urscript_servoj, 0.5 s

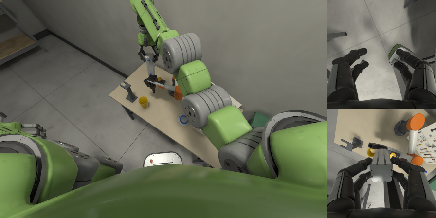R joints -21 77 23 2 45 -127 166, 672 28 1213, 0 0 -100, -18 -98 0, 40, tips 19 -28 146, 18 28 147, -18 28 147, -18 -28 146. L joints 66 -1 83 37 107 163 157, 266 616 1119, 0 0 -100, 44 -90 0, 65, tips 18 40 146, 18 -40 146, -18 -40 146, -18 40 146. Torso joints 831. Base. Camera 97 -3 1657, 45 -4 -89, -9 -100 0
servoj([-0.3644, 1.3368, 0.3964, 0.0388, 0.7799, -2.2108, 2.8982]) # right
rq_move(175) # right
set_thumb([0.019, -0.028, 0.146]) # right
set_index([0.018, 0.028, 0.147]) # right
set_middle([-0.018, 0.028, 0.147]) # right
set_ring([-0.018, -0.028, 0.146]) # right
servoj([1.1578, -0.0237, 1.4474, 0.6379, 1.8680, 2.8428, 2.7375]) # left
rq_move(124) # left
set_thumb([0.018, 0.040, 0.146]) # left
set_index([0.018, -0.040, 0.146]) # left
set_middle([-0.018, -0.040, 0.146]) # left
set_ring([-0.018, 0.040, 0.146]) # left
set_torso([0.831])
set_base([0.000, 0.000, 0.0000])

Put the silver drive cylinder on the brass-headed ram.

servoj([-0.3645, 1.3408, 0.3899, 0.0394, 0.7824, -2.2145, 2.8993]) # right
rq_move(138) # right
set_thumb([0.019, -0.039, 0.146]) # right
set_index([0.018, 0.039, 0.147]) # right
set_middle([-0.018, 0.038, 0.147]) # right
set_ring([-0.018, -0.039, 0.147]) # right
servoj([1.1578, -0.0234, 1.4503, 0.6356, 1.8668, 2.8441, 2.7365]) # left
rq_move(123) # left
set_thumb([0.018, 0.041, 0.146]) # left
set_index([0.018, -0.041, 0.146]) # left
set_middle([-0.018, -0.041, 0.146]) # left
set_ring([-0.018, 0.041, 0.147]) # left
set_base([0.000, 0.000, 0.0004])
